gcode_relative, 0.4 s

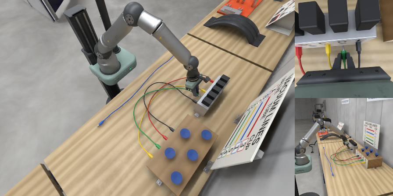R 674 179 63, 39 1 -92, 0 -100 -1, 16. Base. Camera 793 -344 822, -37 34 -86, 74 67 -6

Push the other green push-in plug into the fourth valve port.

G91 G1 X7.5 Y0.1 Z-0.6 A-0.1 B0.5 C-0.5 S0.0
